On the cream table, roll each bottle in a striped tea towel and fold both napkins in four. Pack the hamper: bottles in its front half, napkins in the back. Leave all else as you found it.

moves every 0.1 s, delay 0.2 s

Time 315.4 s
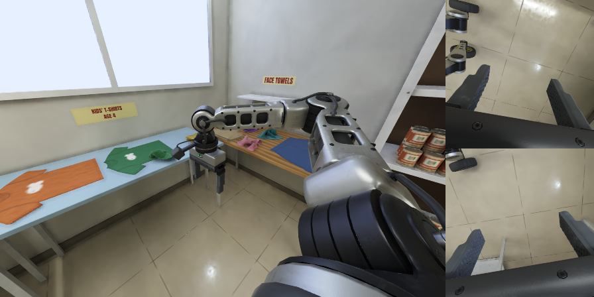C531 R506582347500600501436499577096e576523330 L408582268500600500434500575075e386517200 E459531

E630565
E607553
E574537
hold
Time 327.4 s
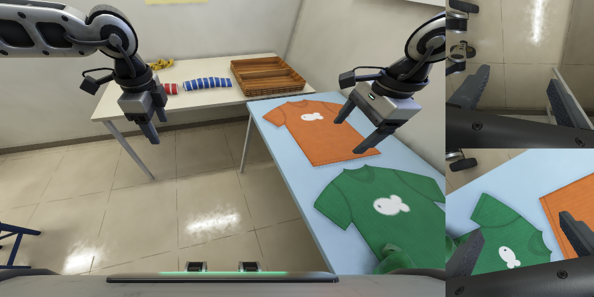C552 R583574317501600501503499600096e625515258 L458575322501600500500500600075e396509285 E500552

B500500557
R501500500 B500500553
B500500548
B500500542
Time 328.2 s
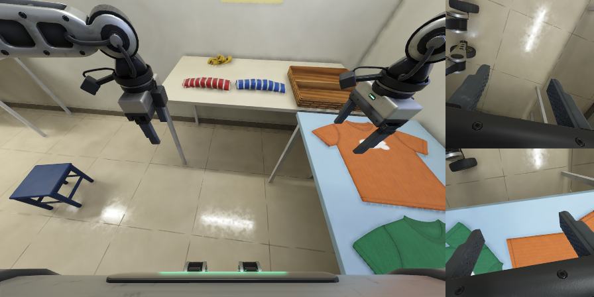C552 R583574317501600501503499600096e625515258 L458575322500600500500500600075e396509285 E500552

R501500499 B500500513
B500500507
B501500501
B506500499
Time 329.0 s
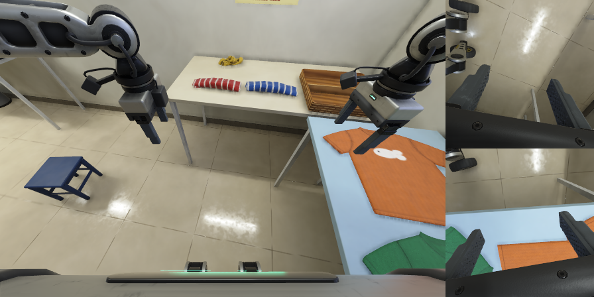C552 R584574317501600501503499600096e625515257 L458574322500600500500500600075e397509286 E500552

B537500495
B542500494
B547500494
B552499493
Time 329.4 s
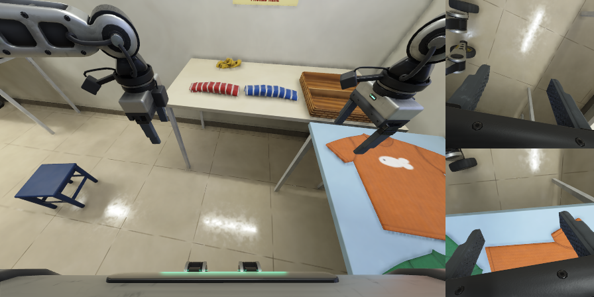C552 R584574317500600501503499600096e625515258 L458574322500600500500500600075e397509286 E500552

B557499493
B560500492
B563500492
B566499491
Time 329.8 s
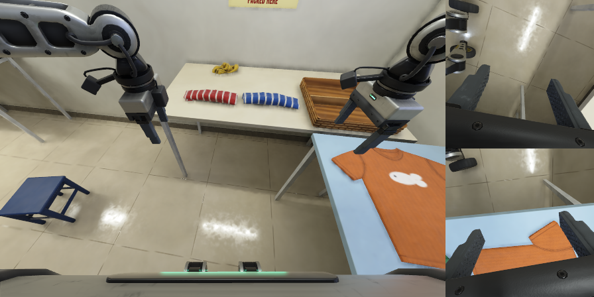C552 R584574317500600501503499600096e625515257 L458574322500600500500500600075e397509286 E500552

B569499491
B570500491
R500500500 B571500491
B572499490
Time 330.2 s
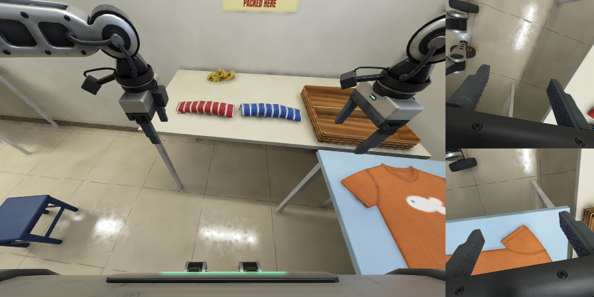C552 R584574317500600501503499600096e625515257 L458575322500600500500500600075e397509285 E500552

B572499490
B571499491
B569499491
B568500491
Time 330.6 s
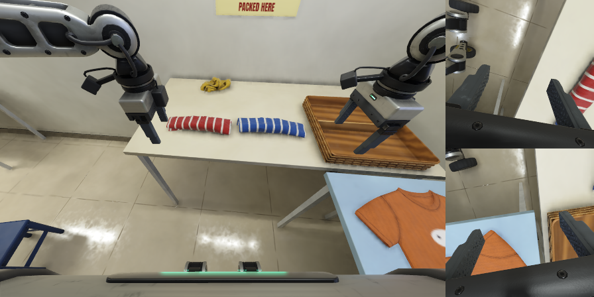C552 R584574316500600501503499600096e625515257 L458575322500600500500500600075e397509285 E500552

B566500491
B563499492
B559499492
B555500493
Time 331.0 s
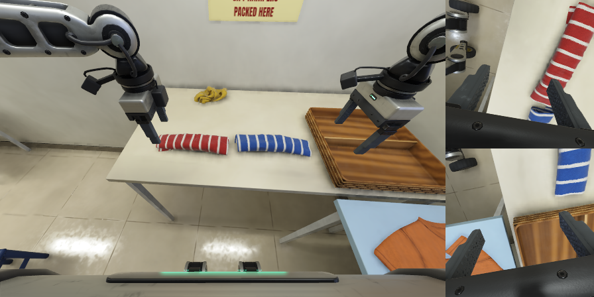C552 R584574316501600501503499600096e625515257 L458575322500600500500500600075e397509285 E500552

B550500493
B546500494
B541500494
B535500495
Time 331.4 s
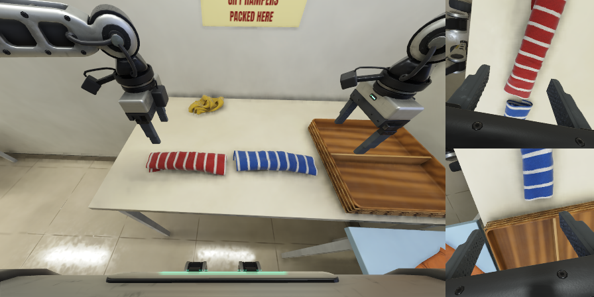C552 R584574316500600501503499600096e625515257 L458575322500600500500500600075e397509285 E500552

B529500496
B524500497
B518500498
B511500499
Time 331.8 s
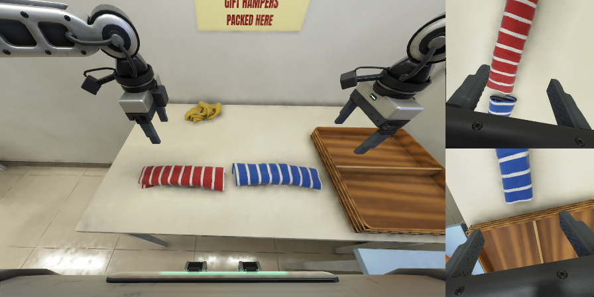C552 R584574316500600501503499600096e625515257 L458575322500600500500500600075e397509285 E500552

hold
hold
hold
hold
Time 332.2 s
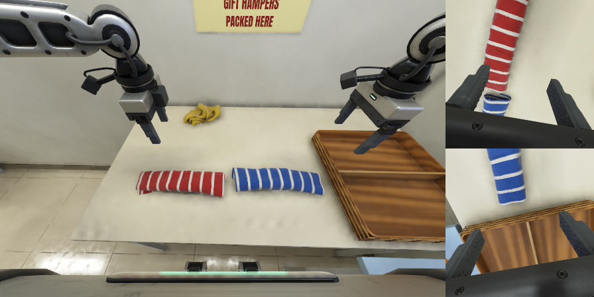C552 R584574317500600501503499600096e625515257 L458575322500600500500500600075e397509286 E500552

hold
R500501500 L500501500
R500506500e500506500 L500506500e500506500
R500513500e500514500 L500513500e500513500
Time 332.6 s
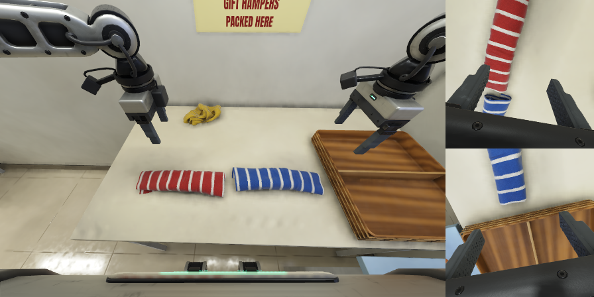C552 R584574317500600501503499600096e625515257 L458575322500600500500500600075e397509286 E500552

R500519500e500519500 L500519500e500519500
R500524500e500521500 L500524500e500522501
R500524500e500521500 L500524500e500522501
R500521500e500520500 L500521500e500520500
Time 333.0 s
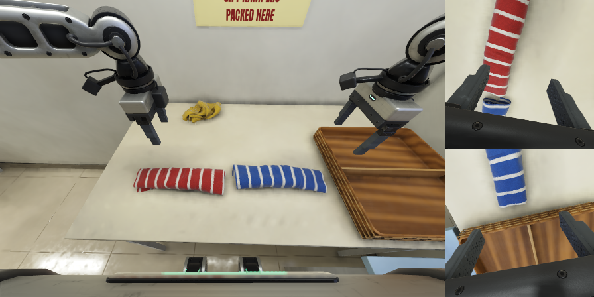C552 R584575316501600501503499600096e625516257 L458576322500600500500500600075e397510286 E500552

R500521500e500520500 L500521500e500520500
R500521500e500520500 L500521500e500520500
R500520500e500520500 L500520500e500520500
R500518500e500520500 L500518500e500520500
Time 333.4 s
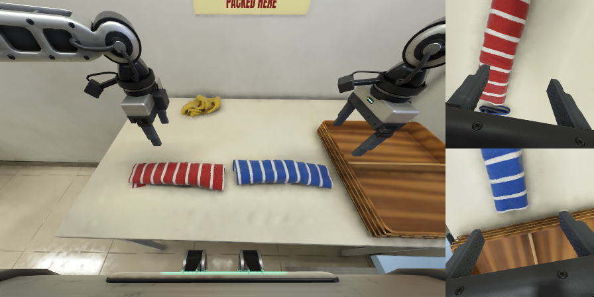C552 R584576316501600501503499600096e625516257 L458577322500600500500500600075e397510286 E500552

R500519500e500520500 L500519500e500520500
R500519500e500520500 L500519500e500520500
R500519500e500519500 L500519500e500520500
R500518500e500519500 L500518500e500519500
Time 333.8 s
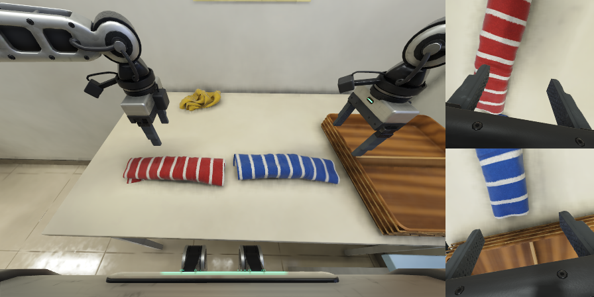C552 R584576316501600501503499600096e625516257 L458576322500600500500500600075e397510286 E500552

R500514500e500518500 L500514500e500516499
R500507500e500511500 L500507500e500510499
hold
hold
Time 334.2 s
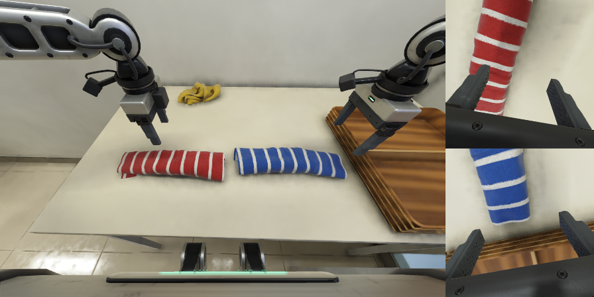C552 R584574316500600501503499600096e625516257 L458575322500600500500500600075e397510286 E500552

hold
hold
L502499505501500500500
L503496510502500500496
L505493517503501500500
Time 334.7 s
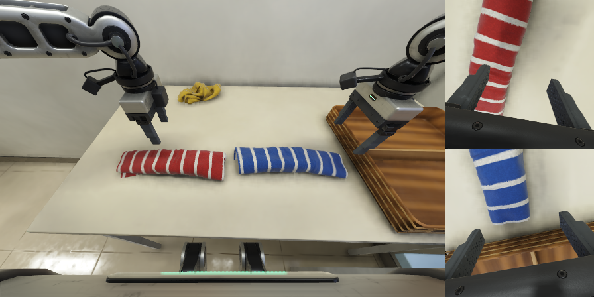C552 R584574316500600501503499600096e625516257 L458575323500600500500500600075e397510286 E500552

L507491523504501500492
L509489529505501500500
L510487534507501500495
L511486536507501500500
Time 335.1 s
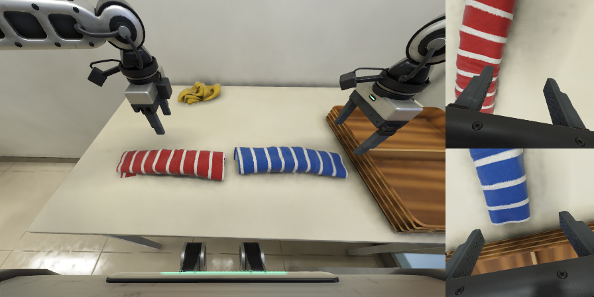C552 R584574316501600501503499600096e625516257 L461571331500600506501494600066e402508289 E500552

L511486536507501500495
L511488536507501500500e520495510
L510491537507501500500e521496510
L510496538508501500500
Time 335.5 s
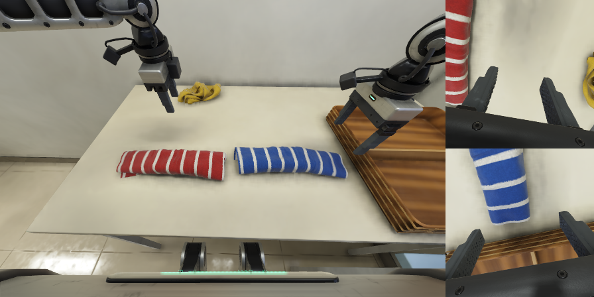C552 R584574316501600501503499600096e625516257 L466565347501599516502484599056e410507294 E500552

L509502538508500500496
L508506539507500500500
L508508539507500500500
L508509538507500499500
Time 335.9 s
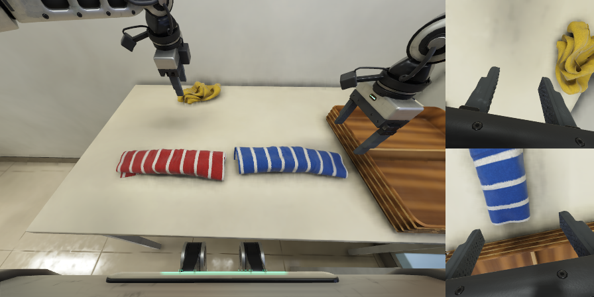C552 R584574316501600501503499600096e625516257 L470564364501597526503474597052e420508299 E500552

L508508538508500499496
L508508538508500500500
L508508538507500500500
L507508534506500500500
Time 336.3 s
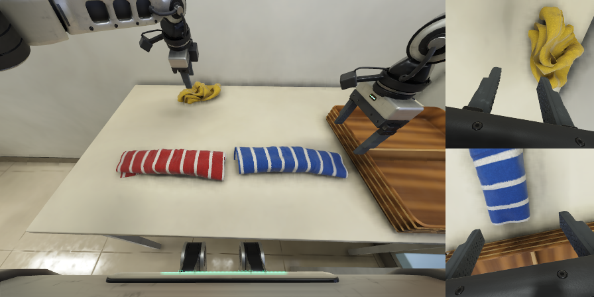C552 R584574316501600501503499600096e625516257 L473568381501593536503464593048e431514304 E500552

L506507528506500500500
L504505520
L502503514503500500497
L502501507
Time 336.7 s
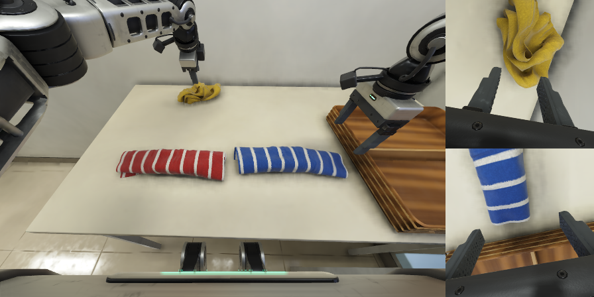C552 R584574316501600501503499600096e625516257 L476571394501590543503457590048e443520307 E500552

hold
L500500500
hold
hold
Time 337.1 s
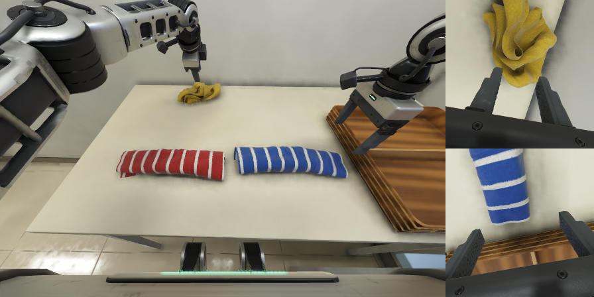C552 R584574316500600501503499600096e625516257 L477571397501589545503455589045e445521307 E500552

hold
L500501500
L499503501
L499505502500500500496
L499506502
L500506502
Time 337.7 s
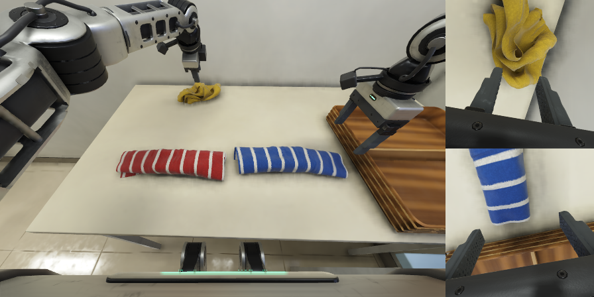C552 R584574316500600501503499600096e625516257 L476572397501589545503455589042e446522307 E500552

L499505502
L499505502
L499505502500500500495
L499505502
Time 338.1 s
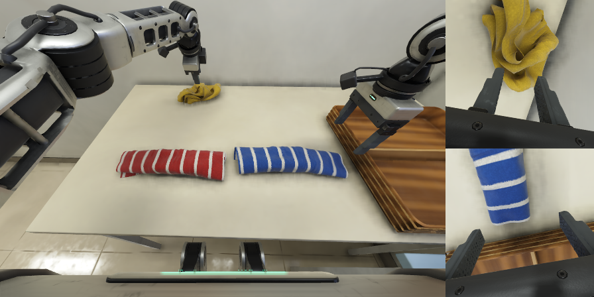C552 R584574316500600501503499600096e625516257 L476575398501589545503455589041e447524307 E500552

L499505503
L500505502
L499505502
L498505502
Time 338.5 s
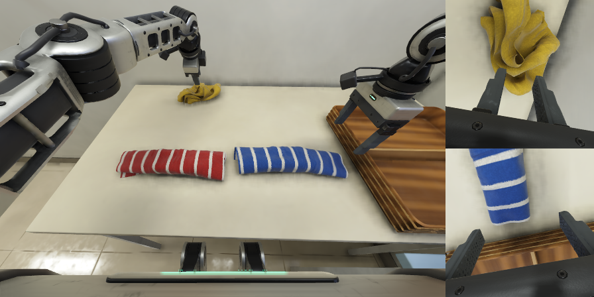C552 R584574316500600501503499600096e625516257 L476577399501589545503455589036e449526307 E500552

L499506502
L500505502
L500505503500500500496
L499506503
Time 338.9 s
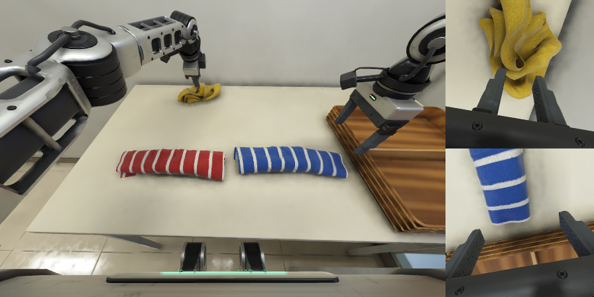C552 R584574316500600501503499600096e625516257 L475579400501589545503455589036e451528307 E500552

L499508503
L499506503
L500505501
L499504500
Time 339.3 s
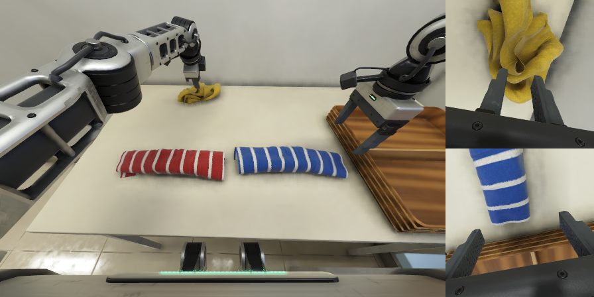C552 R584574316500600501503499600096e625516257 L475582401501589545503455589032e458531306 E500552

hold
hold
hold
L500500501501500500500e490498502
L500500501502500500500
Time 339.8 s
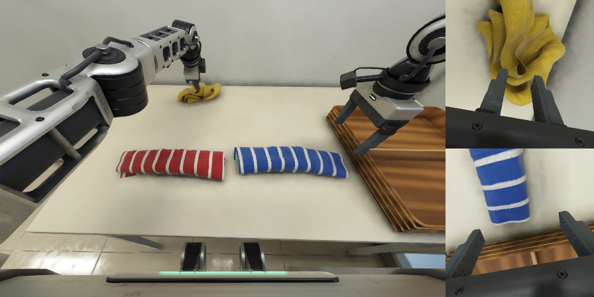C552 R584574316500600501503499600096e625516257 L475583401501589545503455589032e458532306 E500552

L499501501504500500500
L499502502507500500500
L499504501508500499500
L500505501509500499500
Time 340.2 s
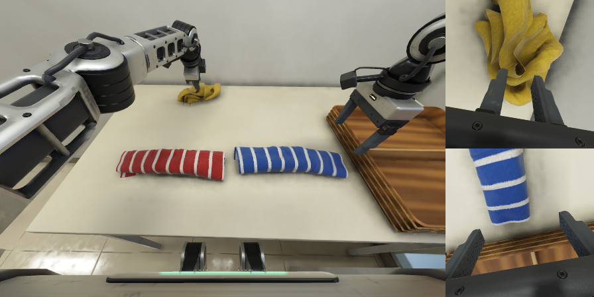C552 R584574316500600501503499600096e625516257 L474584402501587549503451587032e447529307 E500552

L500505501509500499500
L501505502507501499500
L500504503504501500500
L500505503503500500500
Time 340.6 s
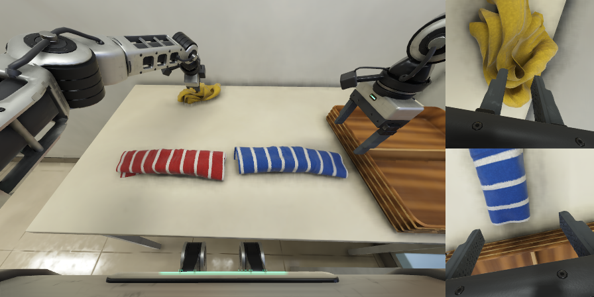C552 R584574316500600501503499600096e625516257 L474586402502580560502440580032e439528307 E500552

L501504503
L500505503502500500500
L500505504503500500500
L500505503
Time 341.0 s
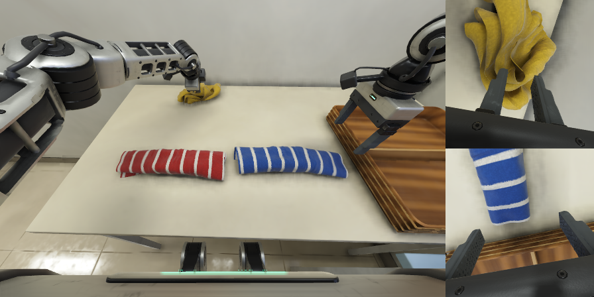C552 R584574316500600501503499600096e625516257 L474587404502577564502436577032e439530307 E500552

L500504504
L500503504
L501504504
L500504504
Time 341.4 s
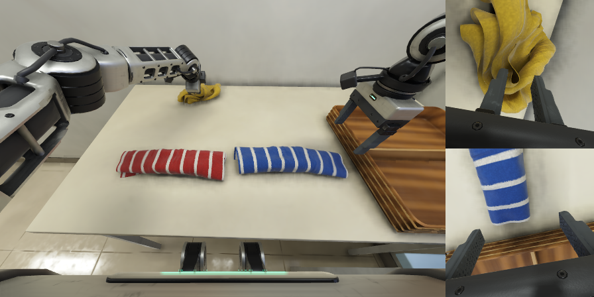C552 R584574316500600501503499600096e625516257 L474589405502576565502435576032e441532307 E500552

L500504503
L500504503
hold
L500502501
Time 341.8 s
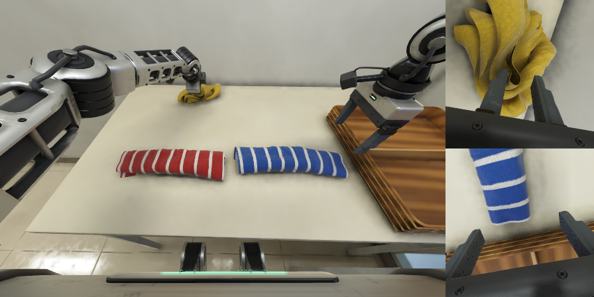C552 R584574316501600501503499600096e625516257 L474591407502576565502435576032e444534307 E500552

hold
L500500500
L500499500500500500494
hold
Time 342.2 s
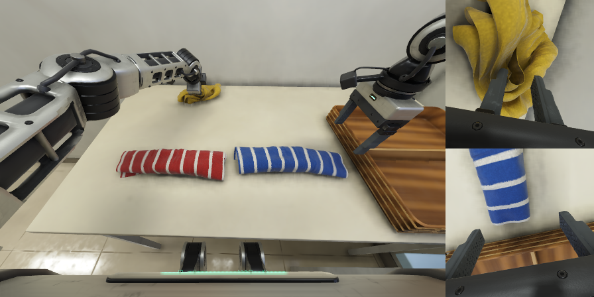C552 R584574316500600501503499600096e625516257 L475592407503576565502435576032e444535307 E500552

hold
hold
L499500500500500500495
hold
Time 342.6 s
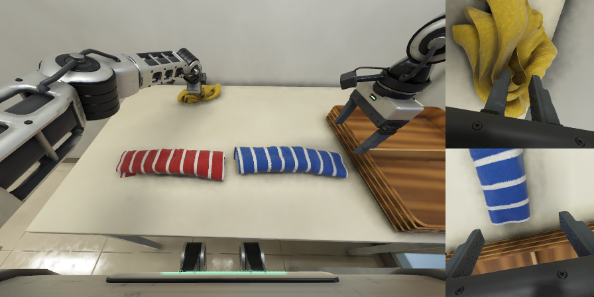C552 R584574316500600501503499600096e625516257 L475592407503576565502435576026e444535307 E500552

L500500500
L501500500500500500495
hold
hold
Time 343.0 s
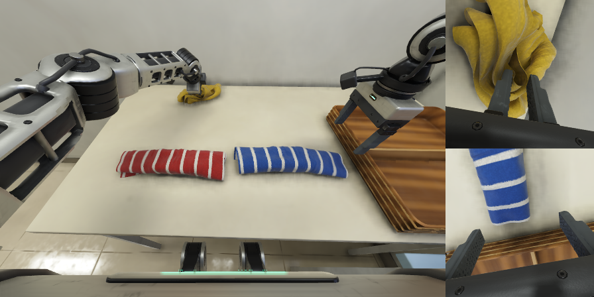C552 R584574316500600501503499600096e625516257 L474592407503576565502435576015e444534307 E500552

L500500500500500500495
hold
hold
hold
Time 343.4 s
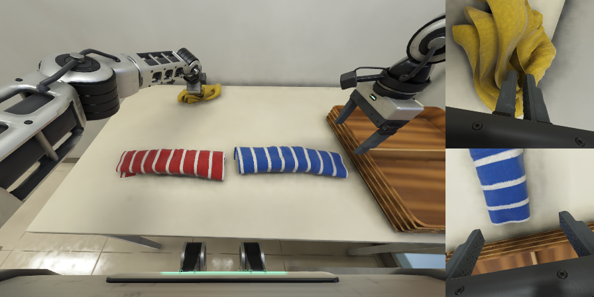C552 R584574316500600501503499600096e625516257 L475592407503576565502435576011e444535307 E500552

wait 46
L500500500500500500497
hold
hold
hold
L500500500500500500495
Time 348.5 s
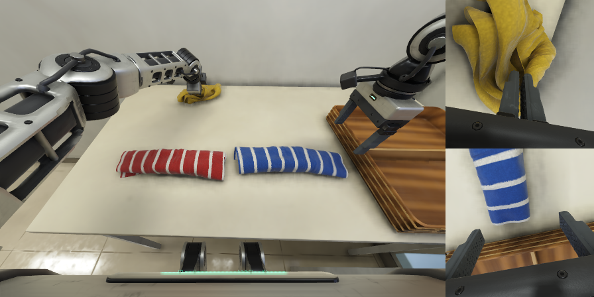C552 R584574316500600501503499600096e625516257 L475592407503576565502435576005e444535307 E500552

hold
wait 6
L500496499
L499491498
L499484497
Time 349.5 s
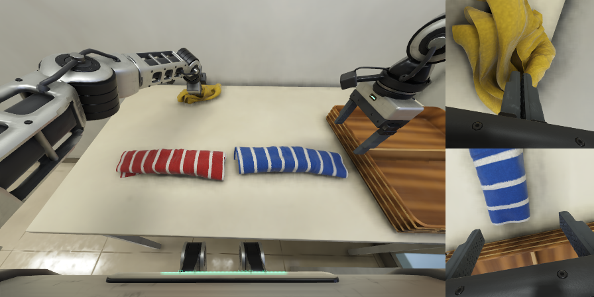C552 R584574316500600501503499600096e625516257 L475592407503576565502435576003e444534307 E500552

L500479496
L500473495
L500470493
L500468492
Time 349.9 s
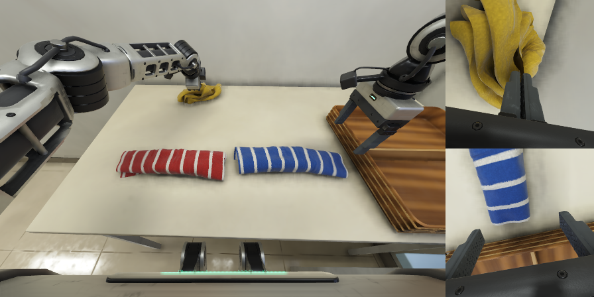C552 R584574316500600501503499600096e625516257 L474584406502576565502435576003e439527307 E500552

L500468492e490477496
L499469490e490475495
L499470487499500500500
L499471484498500500500
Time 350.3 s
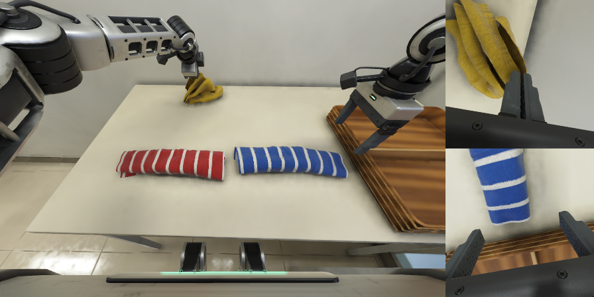C552 R584574316500600501503499600096e625516257 L474570402503575566502434575003e434517305 E500552

L500472482498500500500
L500473481498500500500
L500473481497500500500
L499473481
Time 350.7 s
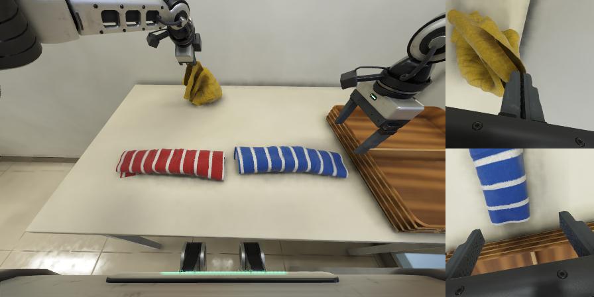C552 R584574316500600501503499600096e625516257 L474557395503577564502436577003e428508302 E500552

L499474481498500500500
L499474481497500500500
L499473481
L500473481498500501500
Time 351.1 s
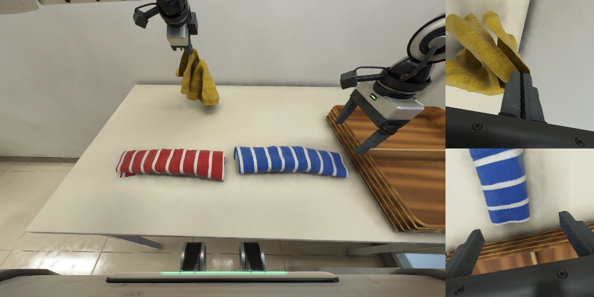C552 R584574316500600501503499600096e625516257 L474545386503579561502439579003e424501298 E500552

L500474482498500500500
L500477484498500500500
L499481486498500500500
L500486490
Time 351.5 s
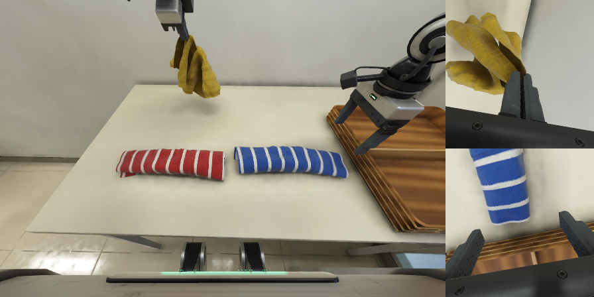C552 R584574316500600501503499600096e625516257 L473533378502581559502441581003e422495294 E500552

L500490494499500500500
L500495497
hold
hold
